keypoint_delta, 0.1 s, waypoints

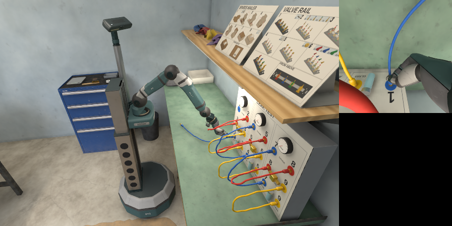R 368 829 1025, 83 24 -50, -4 93 37, 0, tips 26 41 124, 16 58 127, 7 43 71. Base. Camera 909, -3 52 86, 100 6 0

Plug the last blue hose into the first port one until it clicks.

R506502501499482492499513504t488483501i499512498m500500501 B500500500
